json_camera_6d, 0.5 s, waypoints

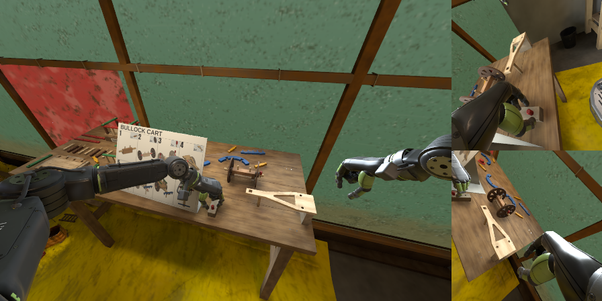R 347 112 470, 1 81 58, -26 -56 78, 13, tips 15 27 125, 16 66 125, 7 44 74, -10 40 66, -22 39 60. L -50 211 624, 1 84 54, -98 13 -18, 15, tips 15 -26 124, 16 -68 125, 6 -44 75, -10 -40 66, -22 -39 60. Base. Camera 582, 0 -81 -58
{"right": {"position": [0.347, 0.112, 0.470], "rotation": [-0.965, 0.156, -0.209, -0.261, -0.563, 0.784], "gripper": 0.013, "thumb": [0.015, 0.027, 0.125], "index": [0.016, 0.066, 0.125], "middle": [0.007, 0.044, 0.074], "ring": [-0.010, 0.040, 0.066], "little": [-0.022, 0.039, 0.060]}, "left": {"position": [-0.050, 0.211, 0.624], "rotation": [0.216, 0.520, -0.826, -0.976, 0.127, -0.175], "gripper": 0.015, "thumb": [0.015, -0.026, 0.124], "index": [0.016, -0.068, 0.125], "middle": [0.006, -0.044, 0.075], "ring": [-0.010, -0.040, 0.066], "little": [-0.022, -0.039, 0.060]}, "base": [0.000, 0.000, 0.000]}

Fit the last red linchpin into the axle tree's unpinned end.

{"right": {"position": [0.347, 0.112, 0.470], "rotation": [-0.965, 0.157, -0.209, -0.261, -0.563, 0.784], "gripper": 0.013, "thumb": [0.015, 0.026, 0.125], "index": [0.015, 0.066, 0.125], "middle": [0.007, 0.044, 0.073], "ring": [-0.010, 0.040, 0.066], "little": [-0.021, 0.039, 0.060]}, "left": {"position": [-0.050, 0.211, 0.624], "rotation": [0.217, 0.520, -0.826, -0.976, 0.128, -0.176], "gripper": 0.007, "thumb": [0.015, -0.032, 0.124], "index": [0.016, -0.063, 0.125], "middle": [0.006, -0.044, 0.075], "ring": [-0.010, -0.040, 0.066], "little": [-0.021, -0.039, 0.059]}, "base": [0.000, 0.000, 0.000]}
